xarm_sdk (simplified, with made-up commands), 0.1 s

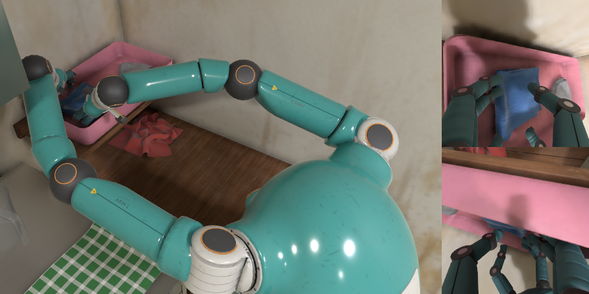R 680 156 1093, 75 -1 -66, -29 89 -35, 40, tips 0 -29 146, 12 28 147, -12 28 146. L 766 183 1104, 53 -38 -76, 14 -84 52, 40, tips 0 29 146, 12 -28 146, -12 -28 146. Base. Camera -271 527 1848, 54 -49 -68, -66 -75 2
right.set_servo_cartesian([679.9, 156.0, 1092.9, -152.2, 42.0, -142.7])
right.set_gripper_position(269)
right.move_thumb(0.0, -29.2, 145.8)
right.move_index(11.5, 27.9, 146.8)
right.move_middle(-11.5, 27.7, 146.4)
left.set_servo_cartesian([766.2, 183.1, 1104.0, 145.2, -23.1, 24.7])
left.set_gripper_position(272)
left.move_thumb(0.0, 29.4, 145.5)
left.move_index(11.5, -28.0, 146.4)
left.move_middle(-11.5, -28.1, 146.4)
base.move(0.0, 0.0, 0.0)

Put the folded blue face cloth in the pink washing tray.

right.set_servo_cartesian([671.9, 157.0, 1123.5, -160.5, 42.0, -148.8])
right.set_gripper_position(271)
right.move_thumb(0.0, -29.1, 145.2)
right.move_index(11.5, 27.8, 147.0)
right.move_middle(-11.5, 28.7, 147.1)
left.set_servo_cartesian([755.2, 183.5, 1131.8, 146.4, -22.2, 24.3])
left.set_gripper_position(274)
left.move_thumb(0.0, 28.9, 145.2)
left.move_index(11.5, -28.2, 147.1)
left.move_middle(-11.5, -28.4, 146.4)
